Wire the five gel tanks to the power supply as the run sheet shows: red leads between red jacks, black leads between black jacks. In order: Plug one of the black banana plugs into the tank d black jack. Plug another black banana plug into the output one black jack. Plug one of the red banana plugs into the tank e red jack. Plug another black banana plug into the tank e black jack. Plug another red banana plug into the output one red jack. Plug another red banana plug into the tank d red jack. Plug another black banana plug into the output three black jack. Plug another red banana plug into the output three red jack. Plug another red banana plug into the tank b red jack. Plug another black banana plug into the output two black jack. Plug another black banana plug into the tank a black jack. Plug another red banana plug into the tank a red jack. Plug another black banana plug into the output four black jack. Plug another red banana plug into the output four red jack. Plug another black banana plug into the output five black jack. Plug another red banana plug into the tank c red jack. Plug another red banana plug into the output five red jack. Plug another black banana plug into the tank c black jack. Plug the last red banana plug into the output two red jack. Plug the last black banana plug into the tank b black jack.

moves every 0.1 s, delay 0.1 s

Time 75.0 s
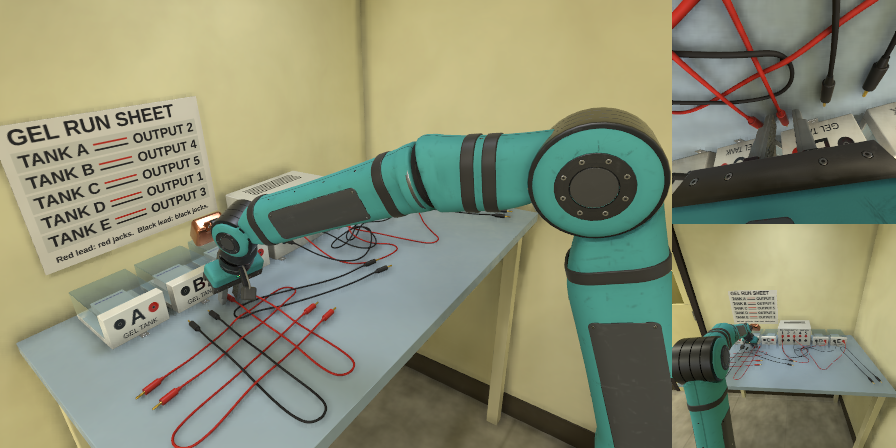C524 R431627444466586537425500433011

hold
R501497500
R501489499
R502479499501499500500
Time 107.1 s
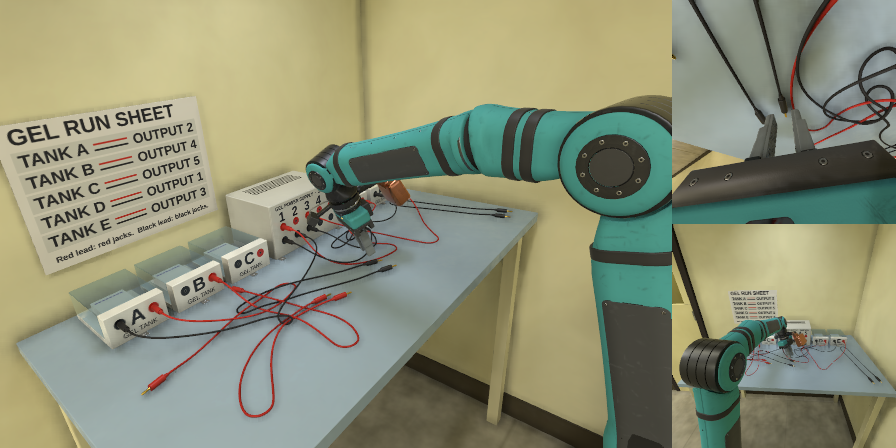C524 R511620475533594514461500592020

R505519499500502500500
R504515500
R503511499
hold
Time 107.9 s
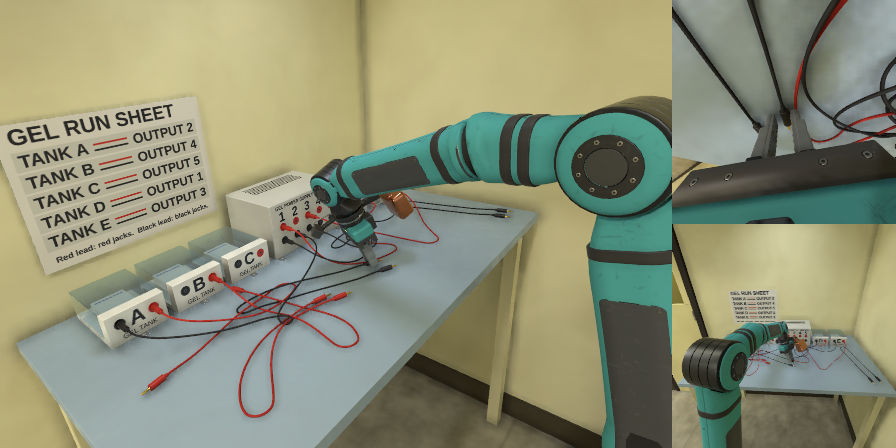C524 R513627475533594513463500593019

R500495499
R500490499500499500500
R500480500500496500500
R499473501500493500500
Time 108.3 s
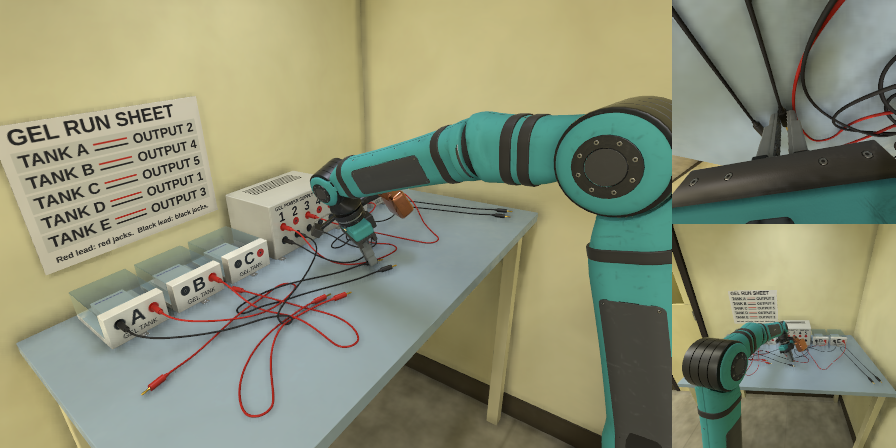C524 R513625475533594513463500593011

R500477501
hold
hold
hold
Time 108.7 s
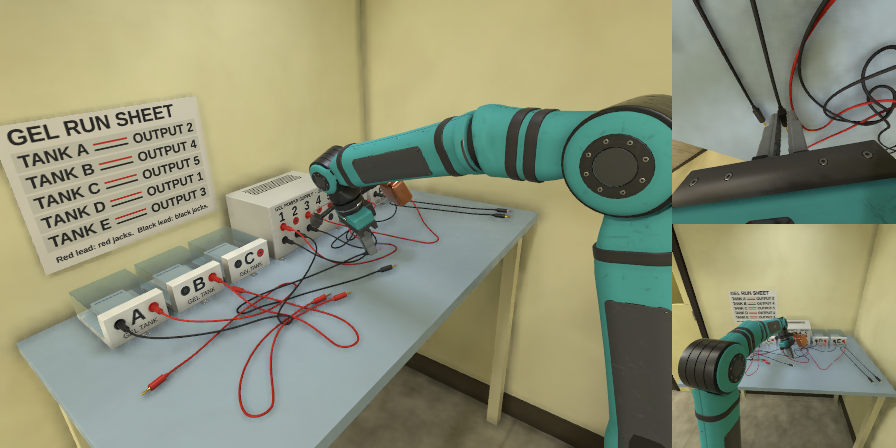C524 R512619476532594515457500591011

hold
R500494500500499500500
R499488502500496500500
R496481508501490500500
R494477513501483500500
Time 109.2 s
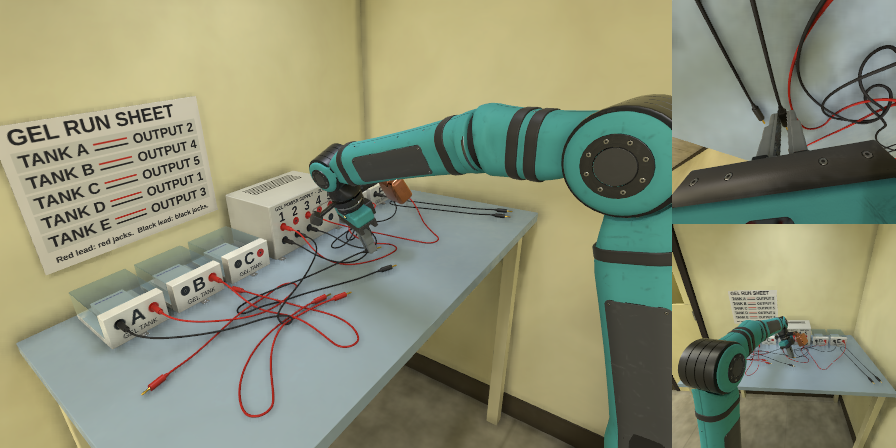C524 R512616477532594516454500589011

R491475518501473500500
R489477522500465500500
R488479524501459500500
R487481526501456500500
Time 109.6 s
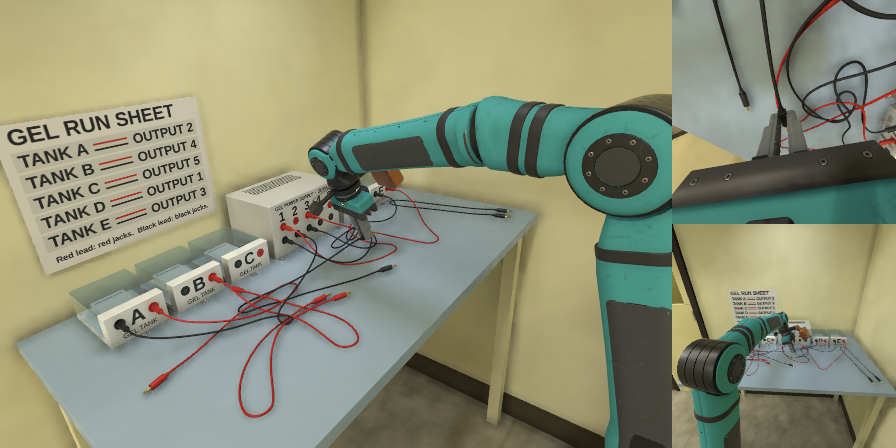C524 R509610483526594524430501571011

R486483526501454501500
R486485527501454501500
R485488528501454501500
R484490528501454501500
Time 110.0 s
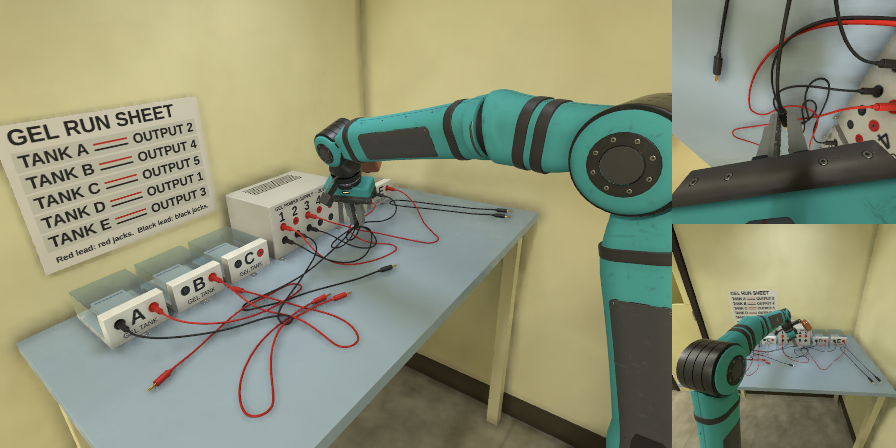C524 R504604493508594534402501520011

R483494529501454501500
R482496529501454501500
R481500528501454501500
R481504527501455501500
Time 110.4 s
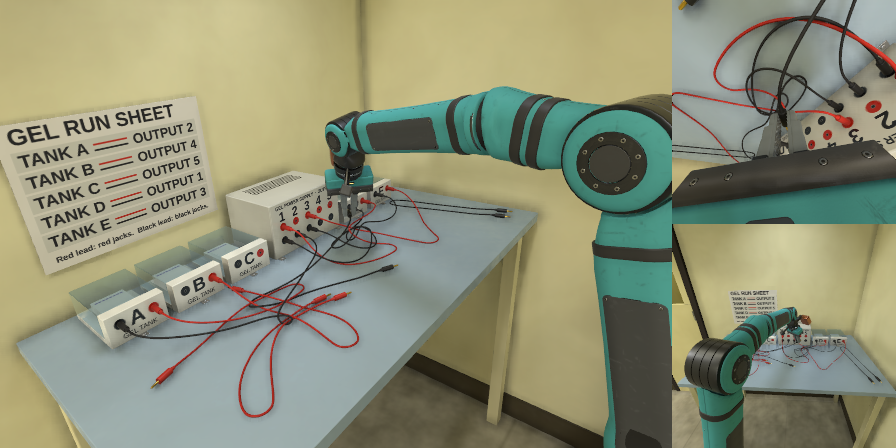C524 R499603501491594534403501474011

R481509525501457501500
R482513522501462501500
R483516518500470501500
R485517513500479501500
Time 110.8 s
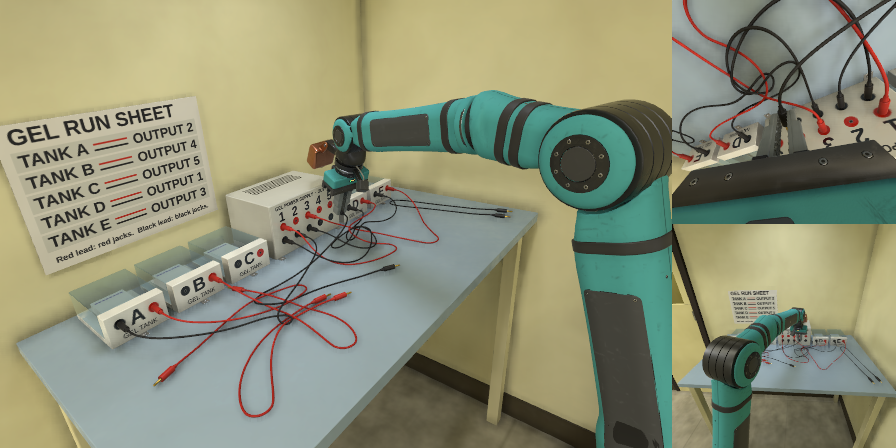C524 R492607510476593527426501433011

R489514509
R492509505
R496504502
R498502501
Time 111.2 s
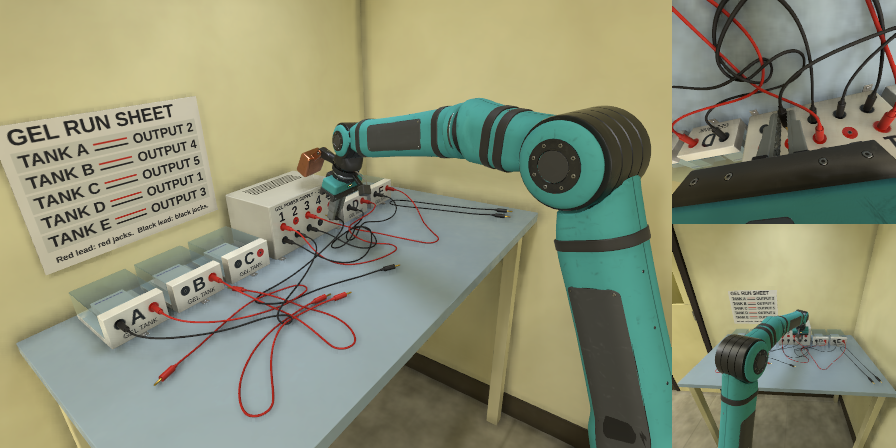C524 R489611513472593523436500423011

hold
R500499499
hold
hold
R498507501500499500500
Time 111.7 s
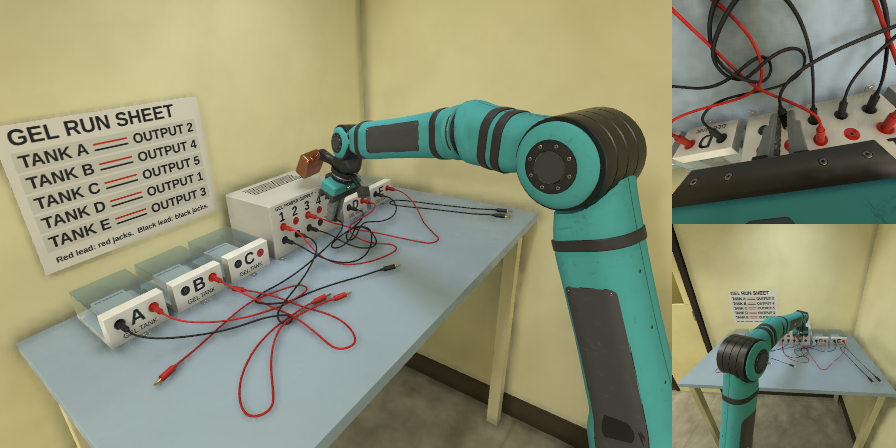C524 R488612514472593523436500423011

R495514503
R493516505
R492510505500500499500
R492504505
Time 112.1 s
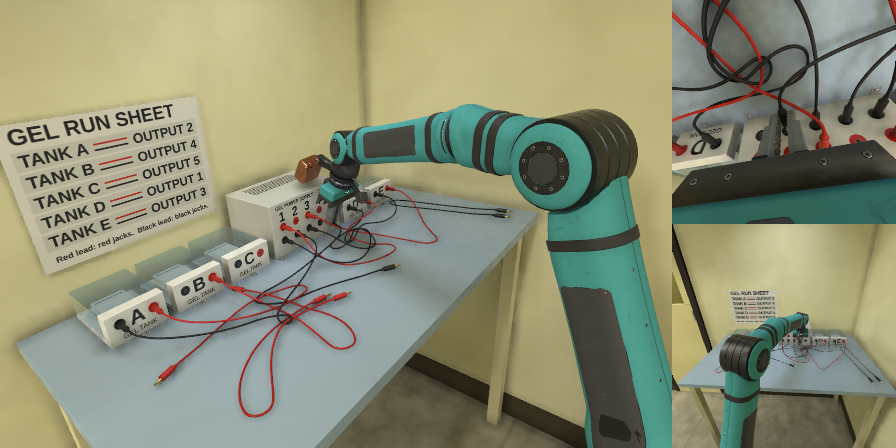C524 R486617515472593523437500423011

R491501506
R490499508
R489498509
R488498508500500501500
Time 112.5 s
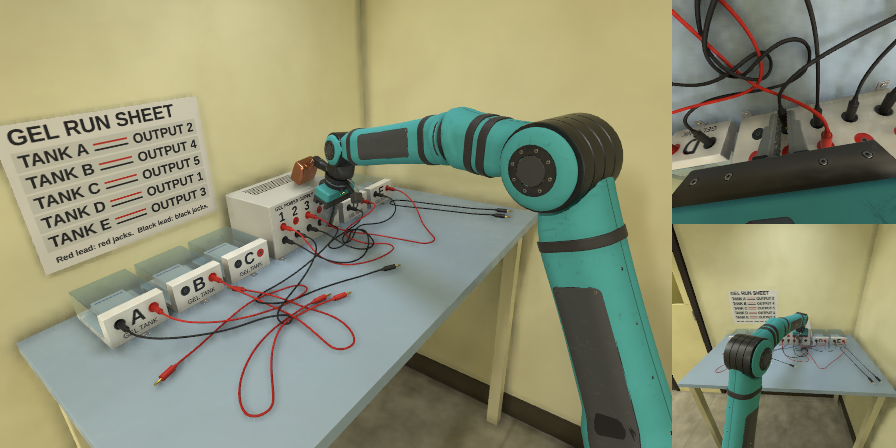C524 R483617518473594523436501423011

R490498507
hold
R495498503
hold
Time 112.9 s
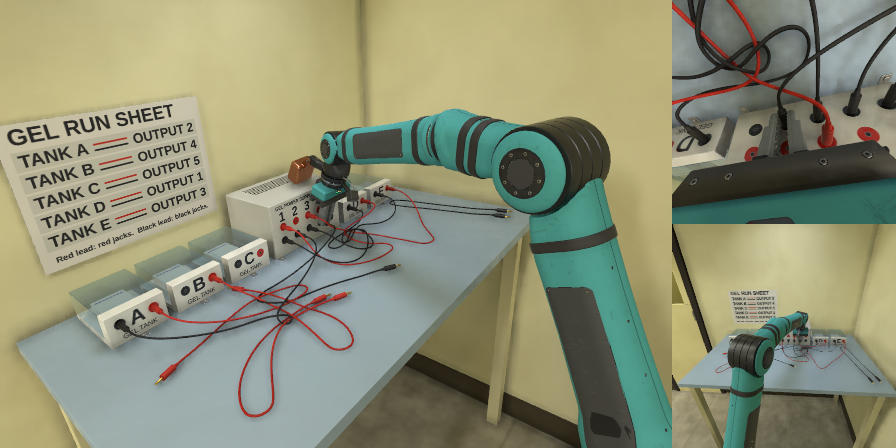C524 R482617519474594521436500423011

hold
R498498500
R501498498
hold
R501498497
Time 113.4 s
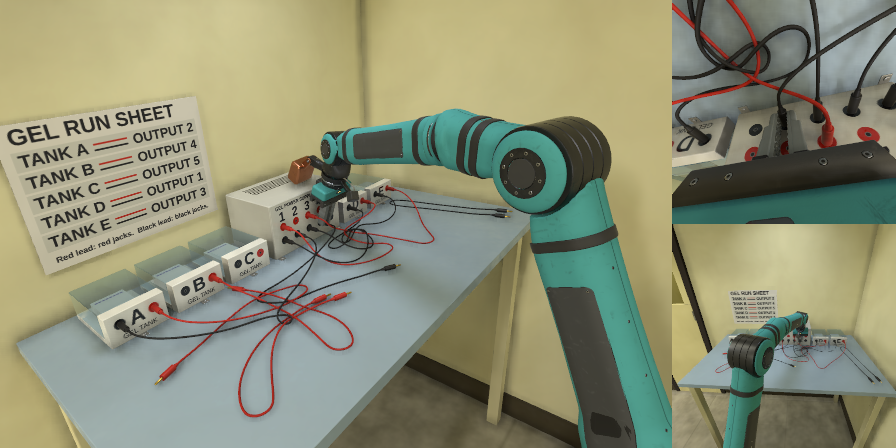C524 R482617519473594523436500423011

hold
hold
R500498498500499500514
hold
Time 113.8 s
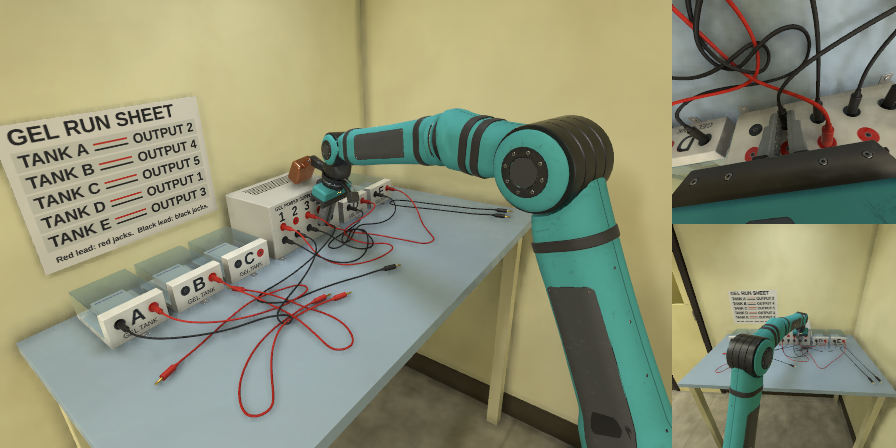C524 R482617519473594523437501423025

hold
R501498499
R501497498
R504489496
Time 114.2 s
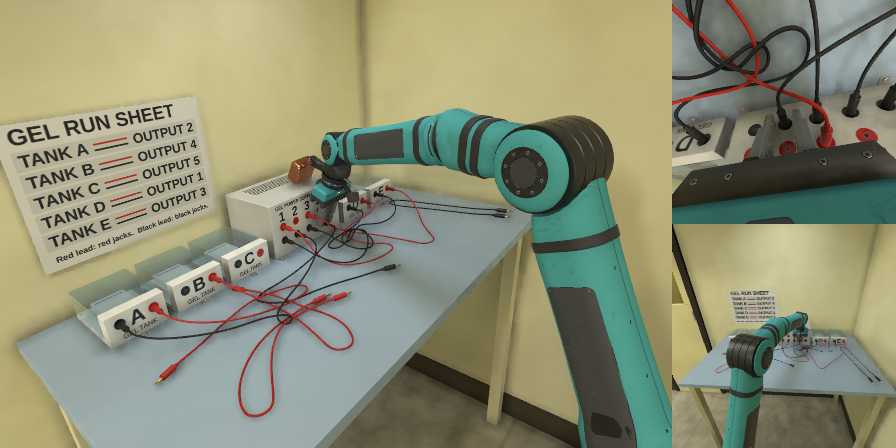C524 R482617519473594523437500422025

R507479492
R508464484500500501500
R506454473501499501500
R494457460502498502500
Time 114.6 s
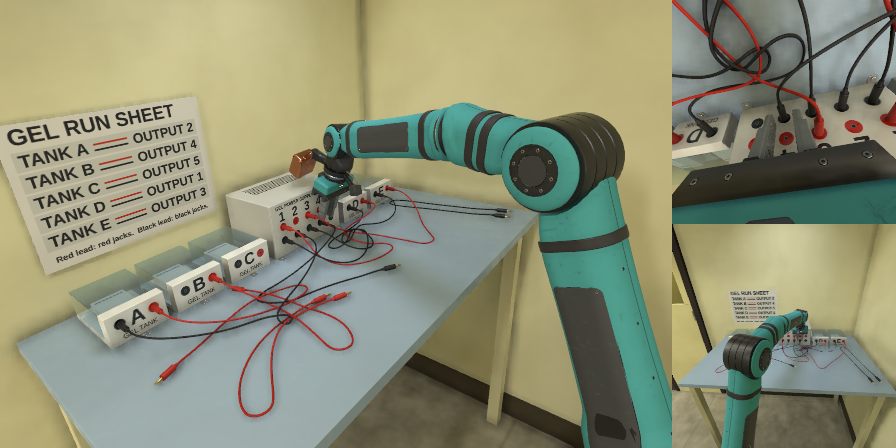C524 R484606513472593523437500422025

R481467449503496503500
R468481443503495504500
R462490441503494505500
R459496441503494506500
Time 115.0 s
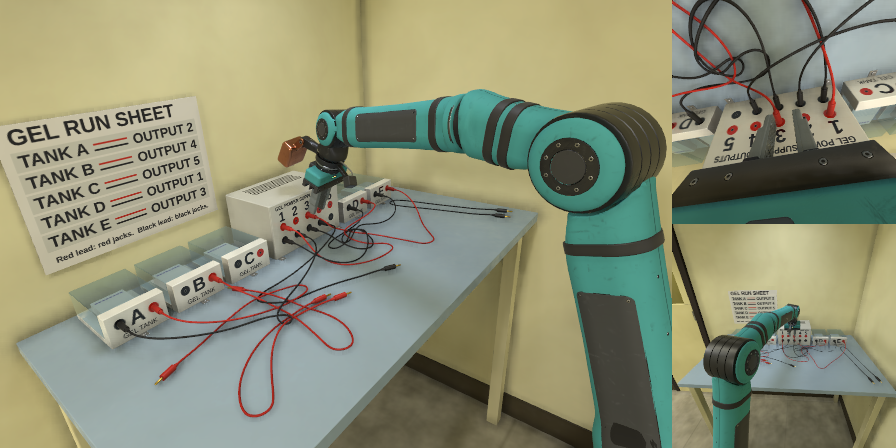C524 R475600497467591525441501419025

R458500441503494506500
R457504442503494506500
R457506443503493506500
R456510444503493506500
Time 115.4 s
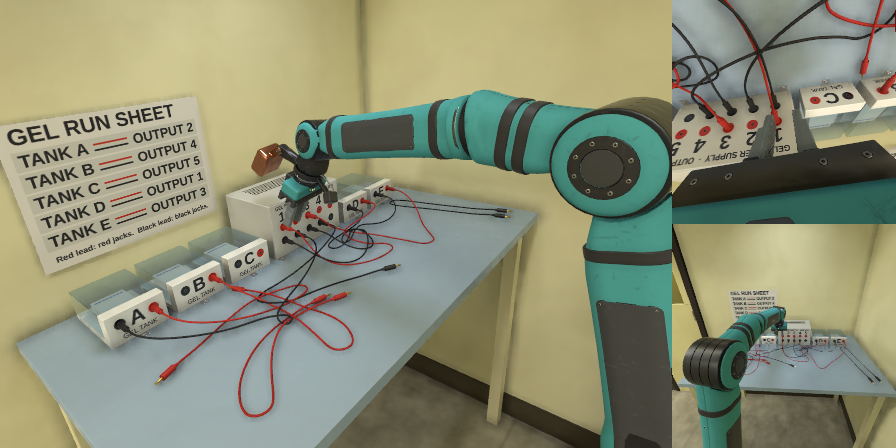C524 R459602477459588526448500415025

R456513445503493506500
R455517446503494506500
R456521449503494506500
R460526455502494505500
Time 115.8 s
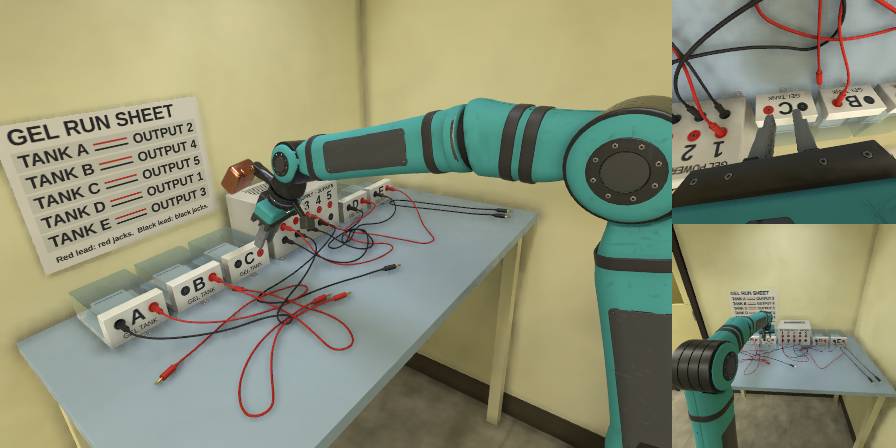C524 R444608459452584526454501411025

R466529464502494505500
R475527476501495504500
R485523487501497503500
R493513494
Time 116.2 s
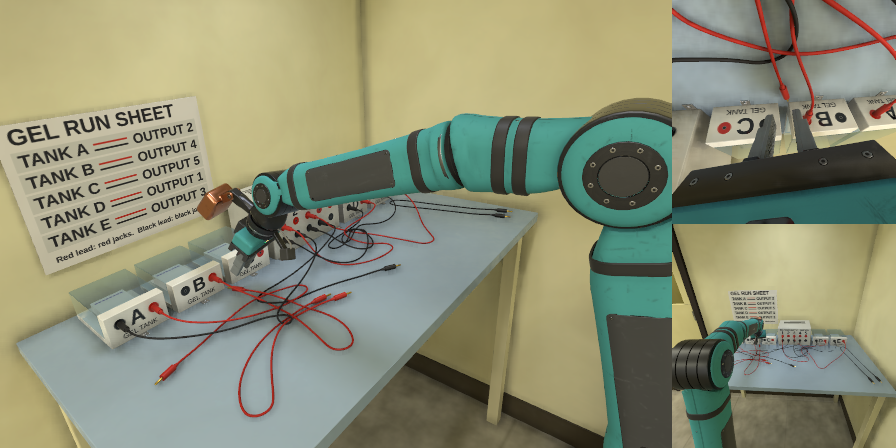C524 R436616452448582525458500409025

R498506498
R500501499500499501500
hold
hold
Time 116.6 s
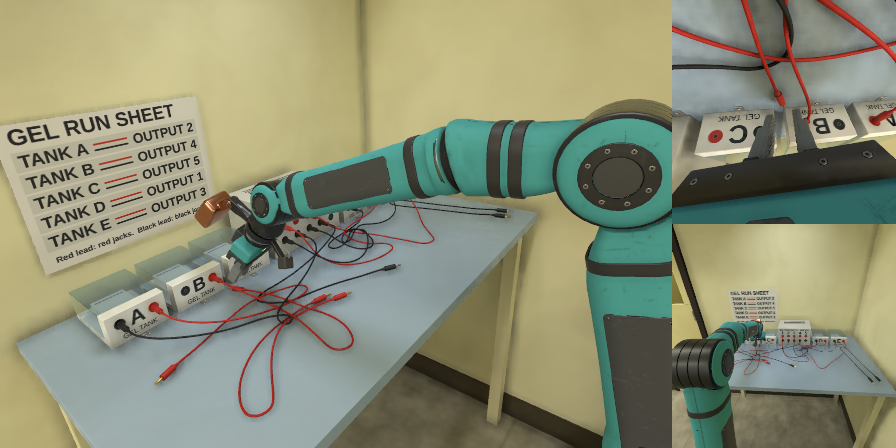C524 R435618452447581524459500409025

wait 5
R501498500
hold
hold
R499507501500499500500
R497514502500498500500
